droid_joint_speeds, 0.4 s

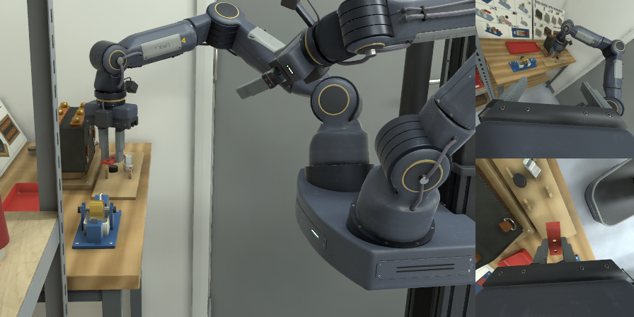R joints 26 53 48 73 122 -80 146, 573 -238 93, 0 0 -100, -88 47 0, 25. L joints -5 -28 -8 125 39 58 125, 318 143 354, 47 -76 -45, -66 -64 40, 110. Torso joints 490. Base. Camera 569 1213 551, -18 -93 -30, -98 18 3

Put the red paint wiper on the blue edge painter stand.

[-0.06, 0.12, 0.14, -0.04, -0.13, -0.08, -1.32, 1.00, 0.00, 0.00, 0.00, 0.00, 0.00, 0.00, 0.00, 0.00, 0.000, 0.000, 0.000, 0.000]
